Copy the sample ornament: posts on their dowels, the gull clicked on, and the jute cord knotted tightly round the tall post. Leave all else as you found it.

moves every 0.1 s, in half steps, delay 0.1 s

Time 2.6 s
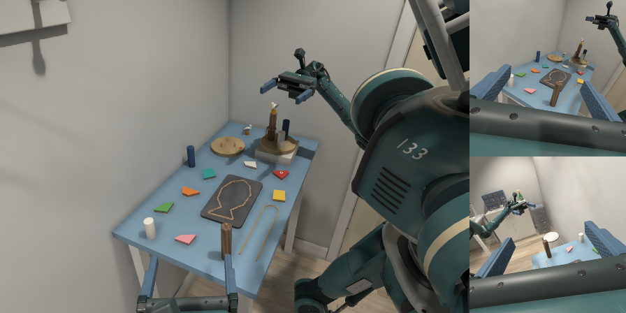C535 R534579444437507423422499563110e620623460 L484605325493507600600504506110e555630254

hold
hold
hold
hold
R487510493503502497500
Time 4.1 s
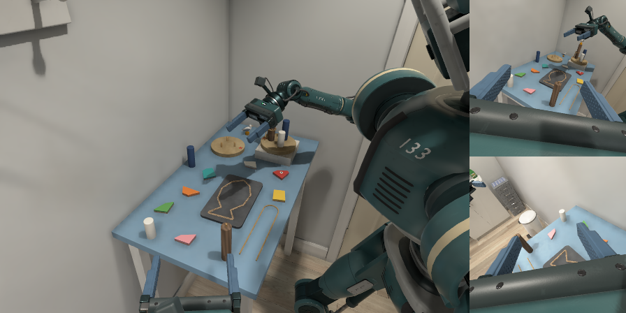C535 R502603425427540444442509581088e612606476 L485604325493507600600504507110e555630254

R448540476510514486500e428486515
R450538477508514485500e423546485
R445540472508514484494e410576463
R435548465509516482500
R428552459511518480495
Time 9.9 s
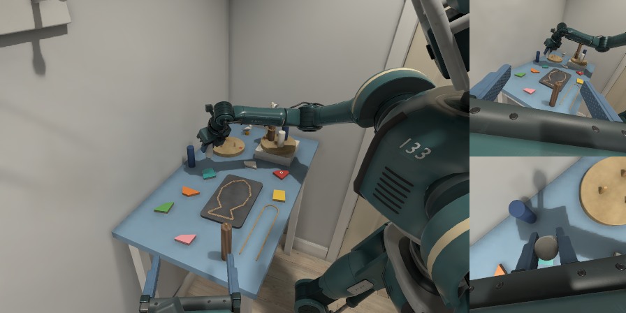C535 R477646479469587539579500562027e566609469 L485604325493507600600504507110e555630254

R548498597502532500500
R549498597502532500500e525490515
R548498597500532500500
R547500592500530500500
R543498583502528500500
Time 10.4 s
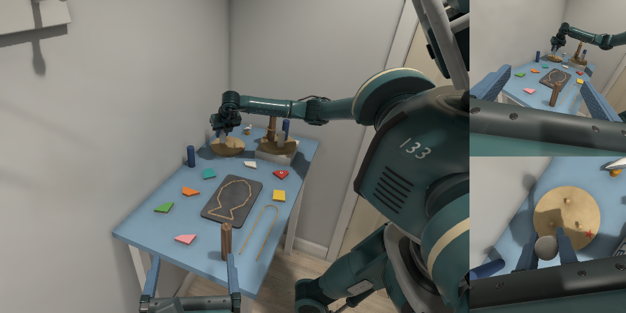C535 R488646504482587546593500537027e573606474 L485604325493507600600504507110e555630254

R533498564502522500500
R519498540500514500500
R510500519
R503500505
hold
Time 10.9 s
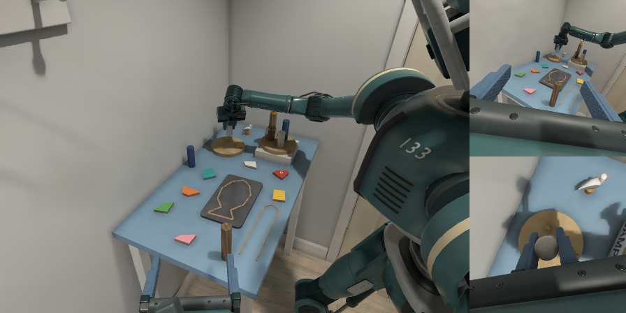C535 R496646519490587549598500520027e575603476 L485604325493507600600504507110e555630254

R500500500
R500500502
R497504514500502500500
R492508525
R488514530
R488518530
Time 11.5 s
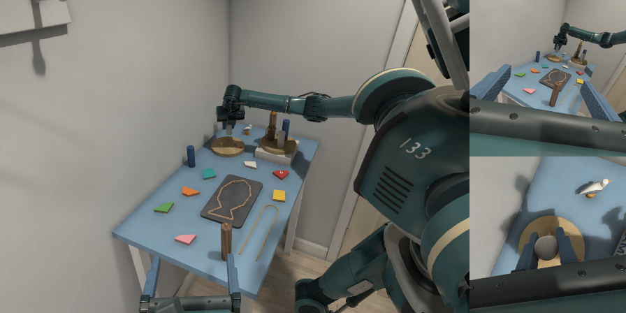C535 R494647523490587549598500520027e573603475 L485604325493507600600504507110e555630254

R493520521500500502500e488494499
R498522508e497494503
R501512502
hold
hold
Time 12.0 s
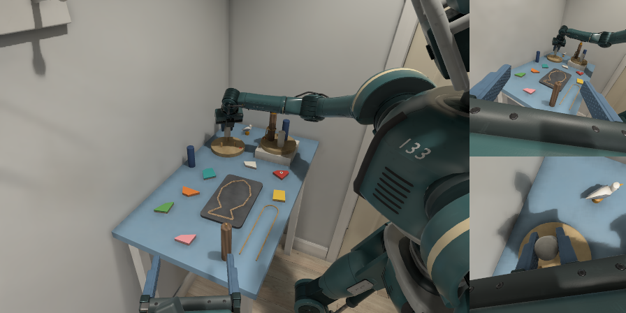C535 R493652526490587549598501520027e570602474 L485604325493507600600504507110e555630254

R500502500
R500506500
R500510500
R500510500
R500510500
R500512498
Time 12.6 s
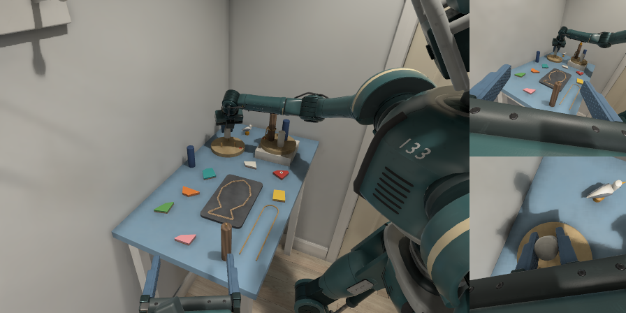C535 R493654526490587549598501520027e570603474 L485604325493507600600504507110e555630254

R500514498
R500514500
R500510500
R500510500
R500510500
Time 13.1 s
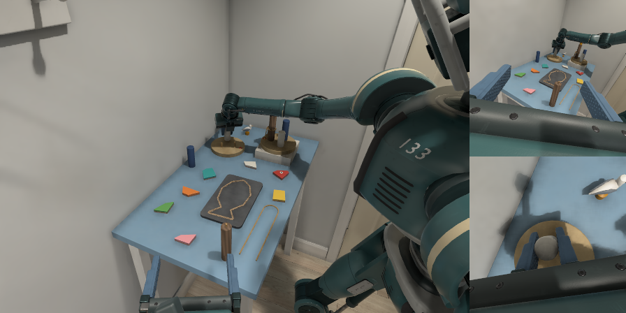C535 R493657526490587549598501520027e569604473 L485604325493507600600504507110e555630254

R500510500
R500510500
R500510500
hold
R500502502
R500502500
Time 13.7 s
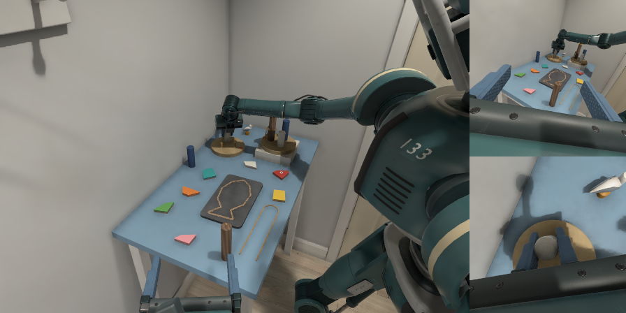C535 R493659526489587549598501520027e569604473 L485604325493507600600504507110e555630254

hold
hold
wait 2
R500502500500500500520
hold
hold
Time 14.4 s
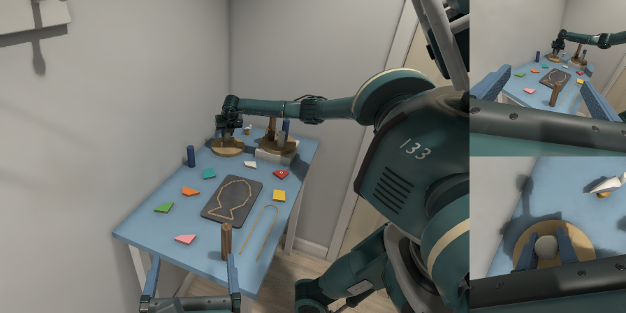C535 R493659526490587549598501520032e569604473 L485604325493507600600504507110e555630254

hold
hold
R501492494
R503478488
R504462478
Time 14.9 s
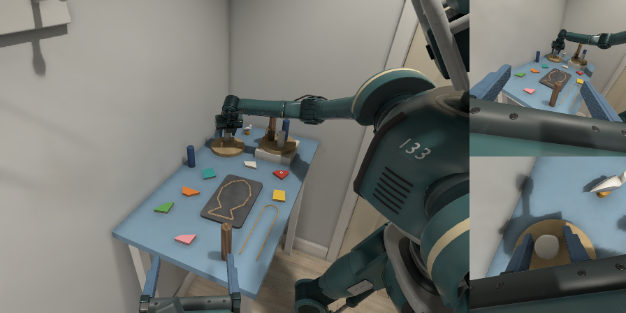C535 R493659526490587549598501520047e570604473 L485604325493507600600504507110e555630254

R503448466498498500500
R488448449499492498500
R467462436500484498503
R451476426500480500500
R446482422500478500500
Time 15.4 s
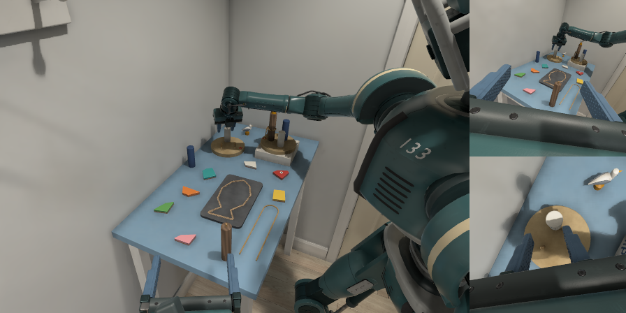C535 R491646514487587548597500526050e572602475 L485604325493507600600504506110e555630254

R444484420500476500500
R442486419500474500503
R444484422498476500500
R444484422498476500500
R445486424500476500500
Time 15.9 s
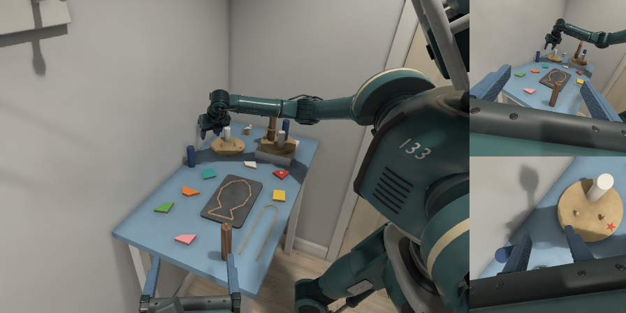C535 R476642492477587544588500547053e563604470 L485604325493507600600504507110e555630254

R450488429500478500500
R461490444500482500500
R473492462500488500503
R485496480500494500500
R494500492
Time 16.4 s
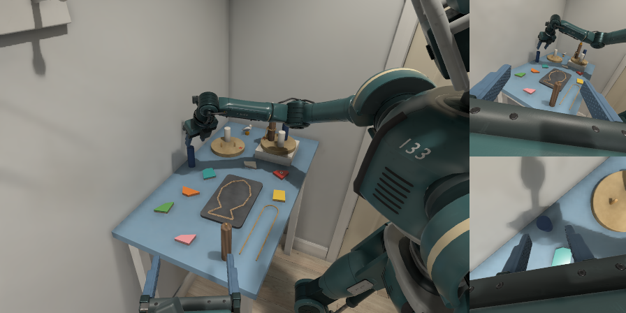C535 R464638476470587539579500562053e554604464 L485604325493507600600504507110e555630254

R499500498
hold
hold
hold
R496516509
R489534518
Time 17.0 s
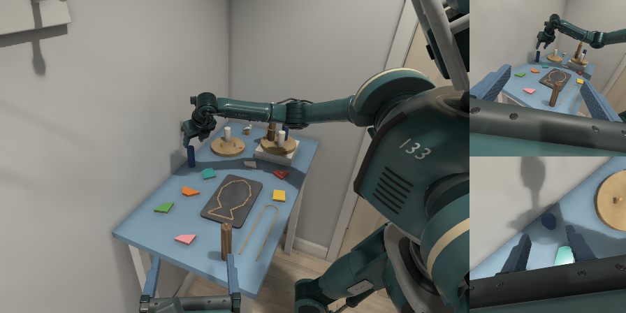C535 R463638474469587539578500563056e553604464 L485604325493507600600504507110e555630254

R485548525e495500495
R483554527500500500496e493498494
R483550525
R484546521500500502492
R487534517
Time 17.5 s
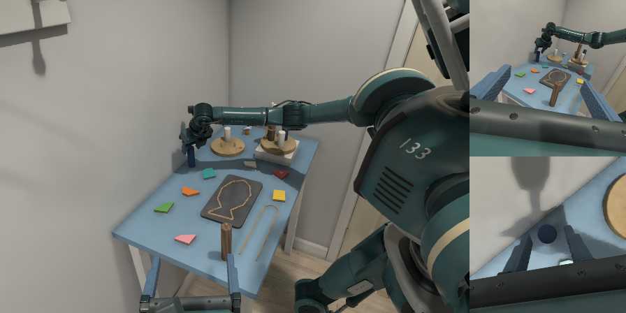C535 R459649479469587538578500563052e551605462 L485604325493507600600504507110e555630254

R493526513
R497512505
hold
hold
R500500500500500500460
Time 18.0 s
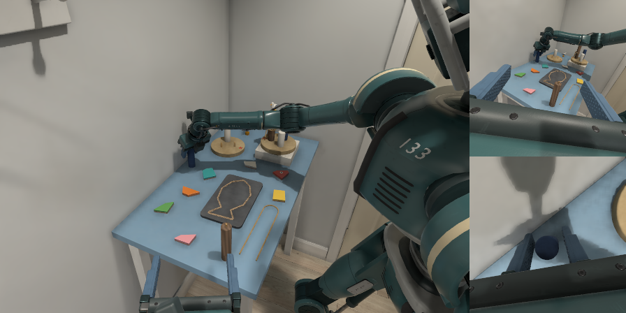C535 R457656482468587538578501563044e550606460 L485604325493507600600504507110e555630254

R500500500500500500460
R500500500500500500460
R500500500500500500466
hold
hold
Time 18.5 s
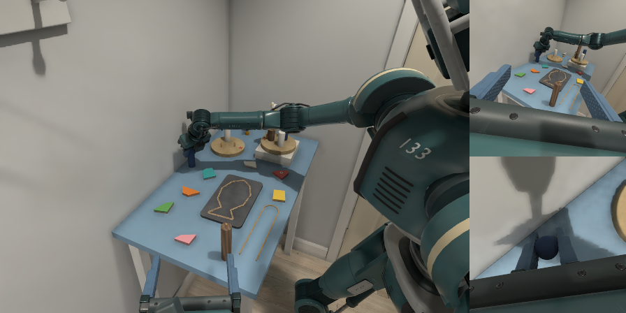C535 R457656482468587538578501563026e550606460 L485604325493507600600504507110e555630254

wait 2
R500484500
R500466500
R507448506500506500500
R519442515500514500500
R532458527500522500500
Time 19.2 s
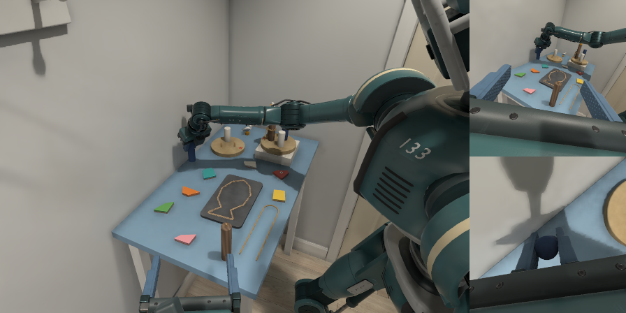C535 R458648483470587539580501560026e550604461 L485604325493507600600504507110e555630254

R545482534500528498500
R550492538502532499500e521488522
R550492538502532500500e521486524
R548492537500532500500e520490520
R549494535500532500500
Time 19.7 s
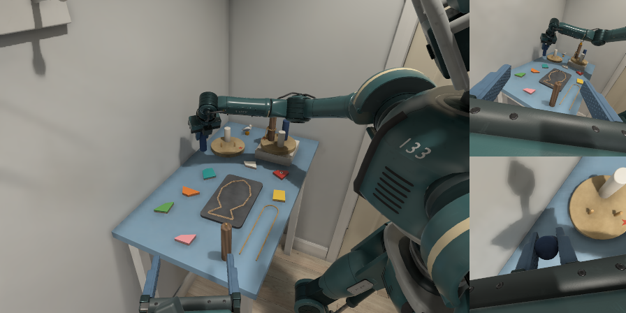C535 R470643493482586547593500536026e555600467 L485604325493507600600504506110e555630254

R550492538500532500500
R551492536500532500500
R545492532500530498500e515488512
R540494529500526498500e513482514
R529494522500520500500e510486511
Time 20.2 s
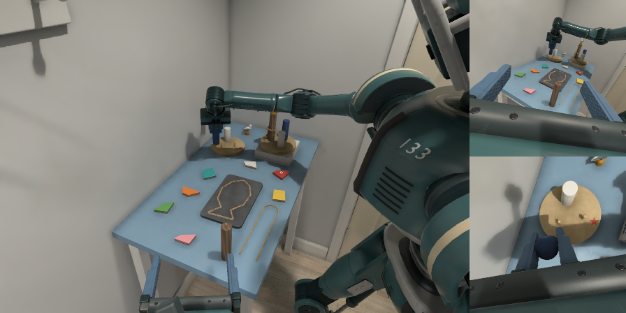C535 R483641503497587550600500507026e560598472 L485604325493507600600504507110e555630254

R521496514500514500500
R509498506
R501500502
hold
hold
R501502513
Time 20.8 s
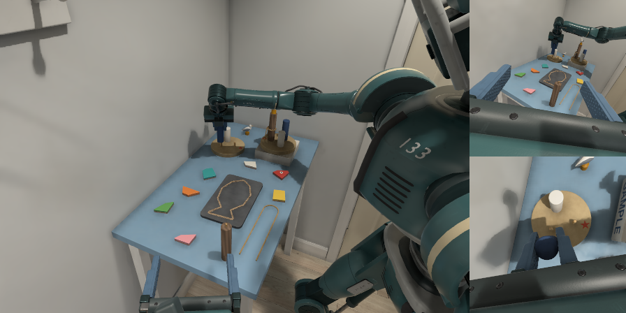C535 R487640506501587550600500499026e562597473 L485604325493507600600504507110e555630254

R502506525
R504510534500502502500
R504514532
R503518521
R500520506
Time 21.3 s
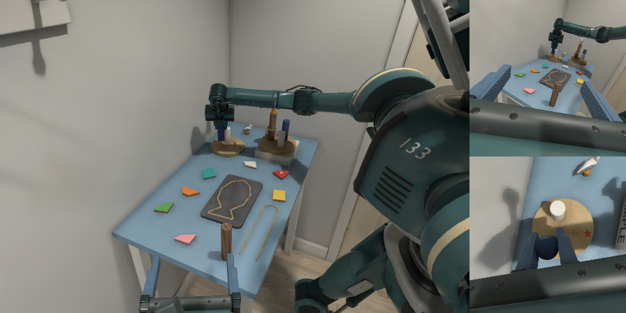C535 R488643512501587550600500498026e562596473 L485604325493507600600504507110e555630254

R500514500
hold
hold
hold
R500502500
R500506500
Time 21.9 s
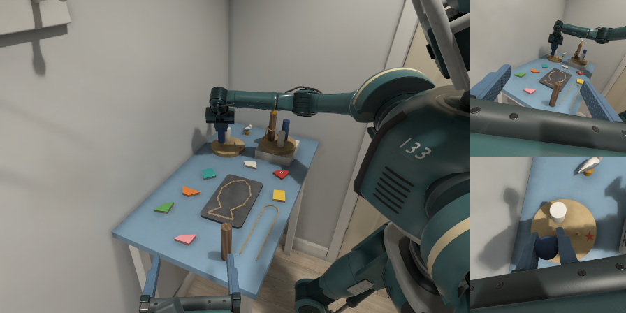C535 R488646513501587550600501498026e562597473 L485604325493507600600504507110e555630254

R498510500
R498512500
R500512498
R500514500
R498514500
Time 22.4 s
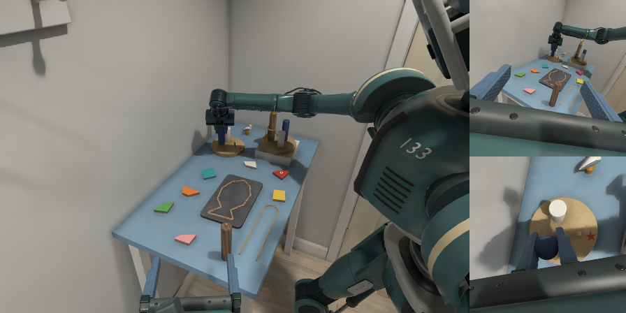C535 R488648513501587550600500498026e562598472 L485604325493507600600504506110e555630254

R500510500
R500510500
R500512500
R498510500
R498510500
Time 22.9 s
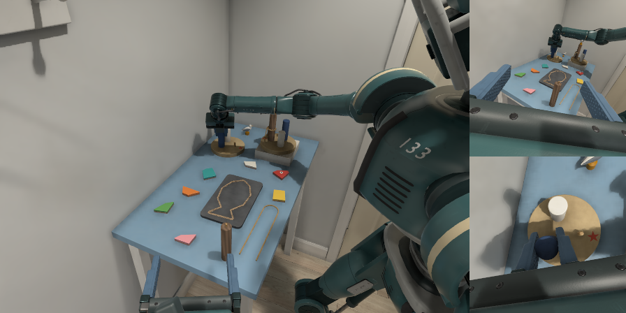C535 R488652513501587550600500498026e561599472 L485604325493507600600504507110e555630254

R499510498
hold
R498510500
R500502500
hold
hold
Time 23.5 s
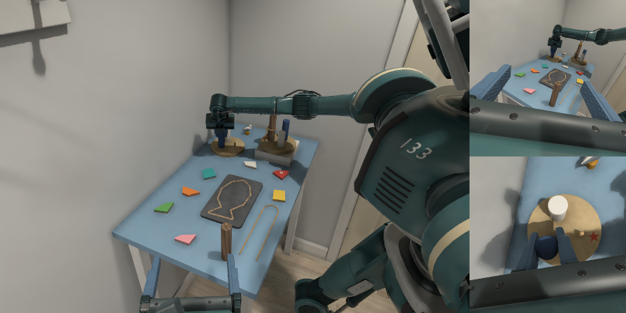C535 R488652513501587550600500498026e561599472 L485604325493507600600504507110e555630254

hold
R498502500
hold
R498502500500500500520
hold
R500500500
hold
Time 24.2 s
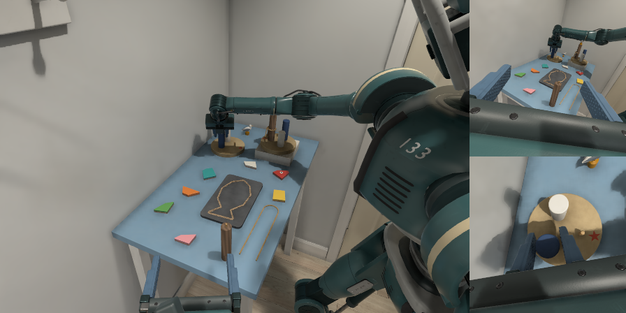C535 R488652513501587550600500498036e561599471 L485604325493507600600504507110e555630254

hold
hold
R499492496
R500476485
R499458473500498500500
R500444459500494500500
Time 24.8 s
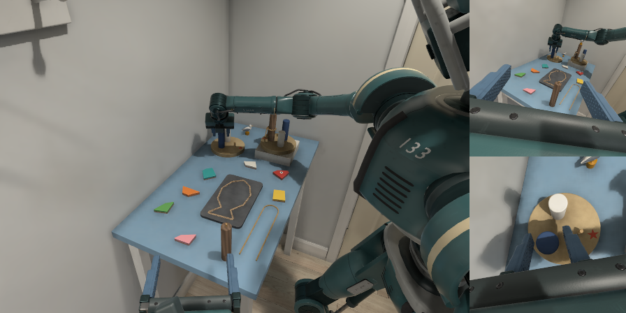C535 R487650511501587550600500498046e562599472 L485604325493507600600504507110e555630254

R500448442500486500500
R504470429500476500500
R506488419498468500500
R506494419498466500500
R506496419499466498500
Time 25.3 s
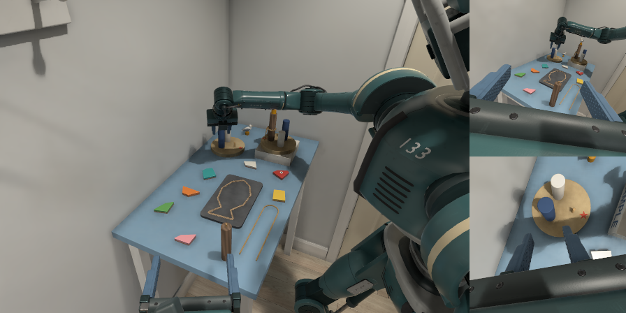C535 R488639494491586550599501516046e568597476 L485604325493507600600504506110e555630254

R506496419500464498500
R506496419500464500503
R507496417498464500500
R506494419499466498500
R506494419499466498500
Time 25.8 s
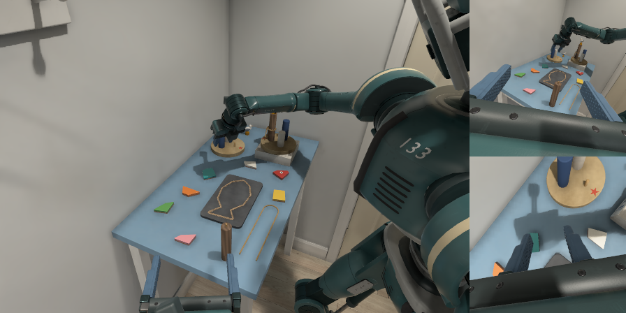C535 R490637474477586545589501545049e573597478 L485604325493507600600504506110e555630254

R504494419498466500500
R505494417500466500500
R507494417500464500500
R507494417498464500500
R507494417498466500500
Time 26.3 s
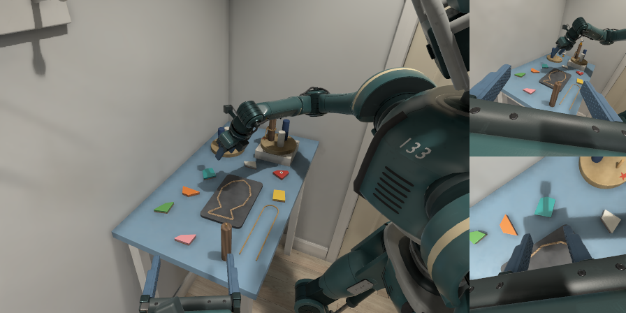C535 R493635449463586534567500574049e572599477 L485604325493507600600504506110e555630254

R507494417500466500500
R507494415500464500500
R507494415498464500500
R507494415498464500503
R509494416500466500500
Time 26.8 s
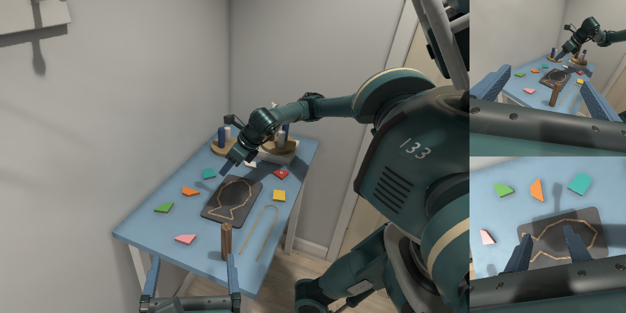C535 R495634426454586519539500592049e567602473 L485604325493507600600504506110e555630254

R509494418500466500500
R509494418500466500500
R509494416499464498500
R509494416499464498500e462506470
R509494416500466500500e460504469
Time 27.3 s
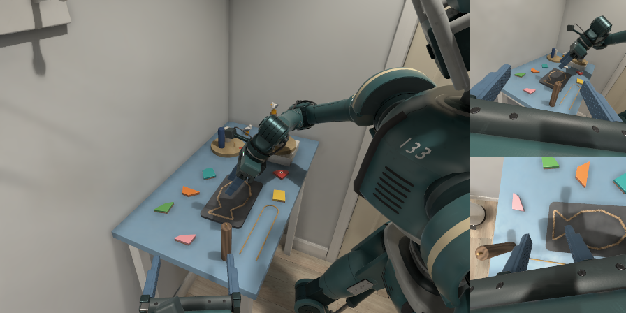C535 R498632403450587503506500600052e558606466 L485604325493507600600504507110e555630254

R509494416500466502500
R511494418500466500503
R510492422498468500500
R508494436498474500500
R505498456500482500500
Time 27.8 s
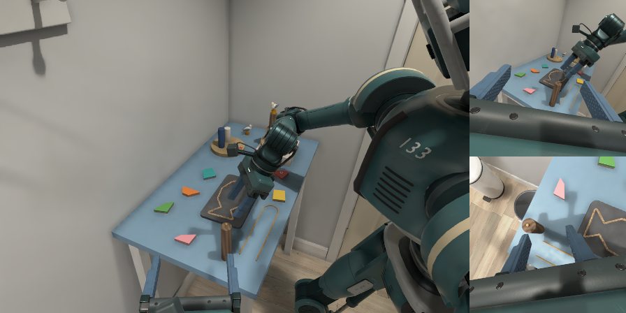C535 R501630382451586489477499597055e547608455 L485604325493507600600504507110e555630254

R505498474500488500500
hold
hold
hold
R492518500
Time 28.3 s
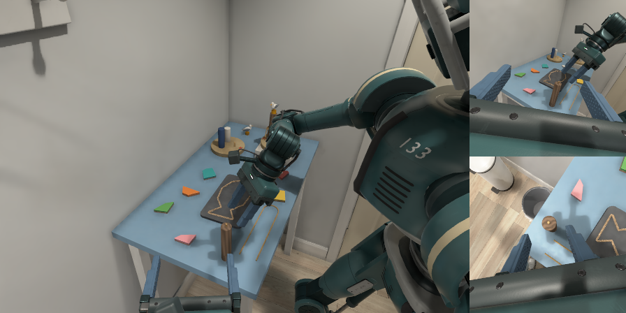C535 R502629373453586482465500593055e544608452 L485604325493507600600504507110e555630254

R484536498
R478550496
R473554493500500500497
R473552491
R477546492500500500492
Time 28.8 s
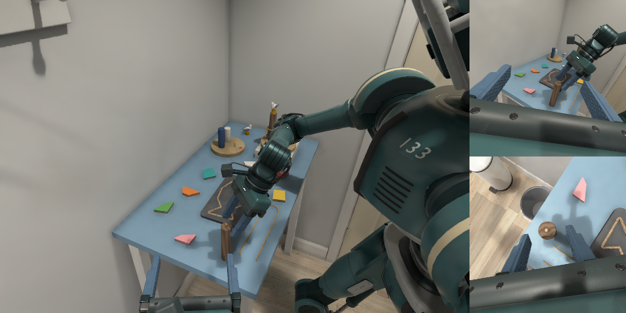C535 R498639372453587482465500594052e546612451 L485604325493507600600504507110e555630254

R483534494
R488524497
R494512499
R498504500
hold
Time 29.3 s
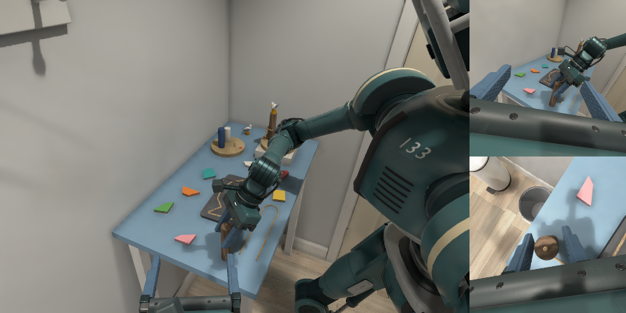C535 R493648371453587483465500594044e547614449 L485604325493507600600504507110e555630254

R500500498500500500460
R500500500500500500460
R500500500500500500462
hold
hold
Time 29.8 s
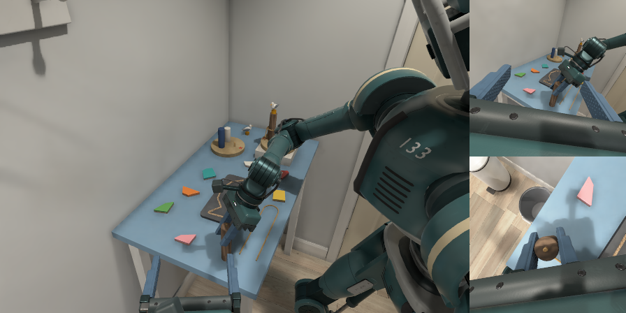C535 R493648371453587483465500594027e547614449 L485604325493507600600504507110e555630254

hold
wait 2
R500480500
R499458504
R494446525500504500500
R487446552500510500500
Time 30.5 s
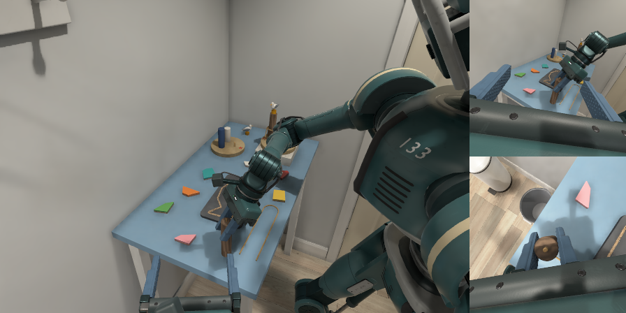C535 R493643371453587482465500594027e546613449 L485604325493507600600504507110e555630254

R480466579500512498500
R477486599500514498500
R474494609500518500500
R476496609500518500500
R478496610500516500500
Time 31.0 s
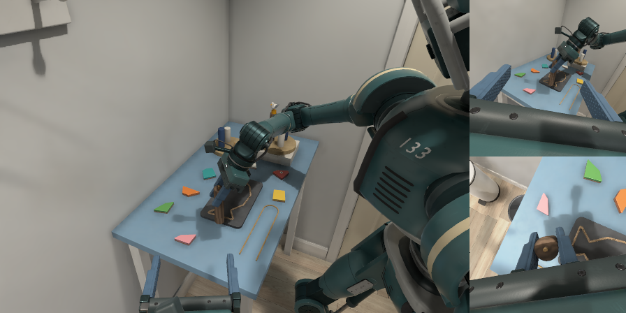C535 R487635393452587488477500597027e552606462 L485604325493507600600504507110e555630254

R482496609500516500500
R486496610500518500500
R493496610502518500500
R498494611502516500500
R503494610500516500500
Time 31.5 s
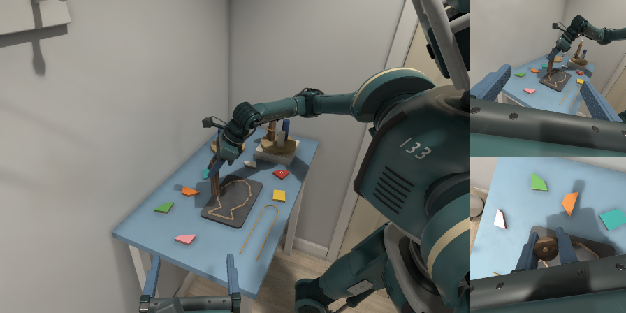C535 R483634427450587497494500600027e566598475 L485604325493507600600504507110e555630254

R507496611500518500500
R511496610500518500500
R513496609500516500500
R513496611502516500500
R511498610502516500500
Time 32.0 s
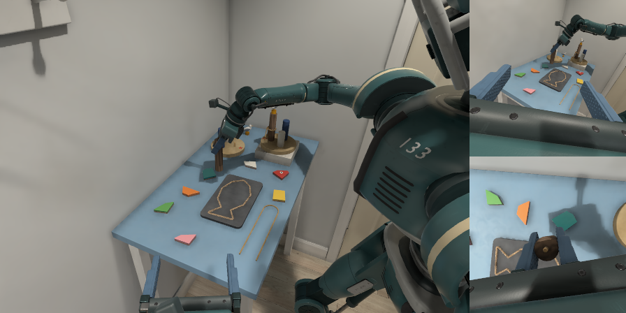C535 R485633457451587505510500599027e581590482 L485604325493507600600504507110e555630254

R513496611500518500500
R519496610500518500500
R527496606502516500500
R540496601502518500500
R554498594500518500500
